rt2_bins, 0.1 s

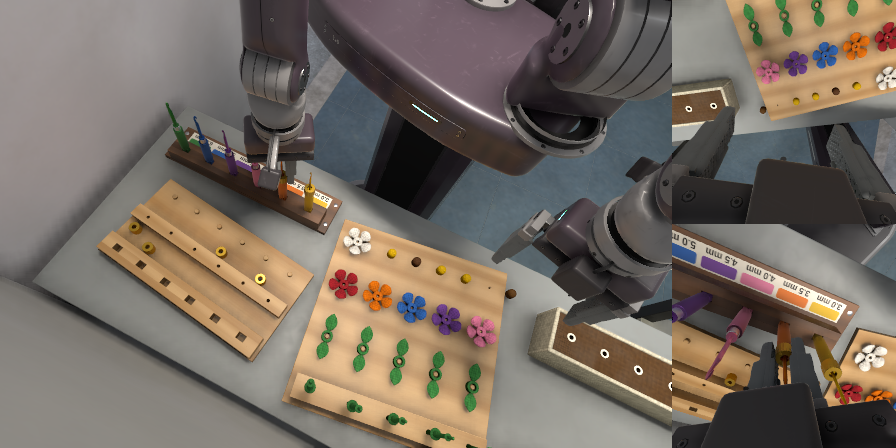R 284 -63 115, -1 0 -100, -78 62 1, 16. L 208 313 246, 0 1 -100, 0 -100 -1, 94. Base. Camera 499 199 663, -36 -23 -91, -70 71 10

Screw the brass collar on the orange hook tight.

0 128 128 128 128 128 124 171 128 128 128 128 128 128 0 128 128 128
